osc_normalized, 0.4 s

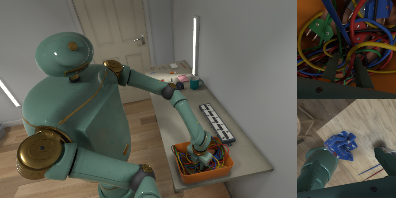R 388 -418 207, 0 0 -100, 0 -100 0, 110. L 479 77 41, 0 1 -100, 81 -58 0, 30. Base. Camera 453 -424 839, -28 76 -59, 96 24 -14

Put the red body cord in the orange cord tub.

[0.000, 0.000, 0.000, 0.000, 0.000, 0.000, -1.00, 0.001, -0.002, 0.259, 0.002, 0.010, -0.006, -0.28, 0.000, 0.000, 0.000]
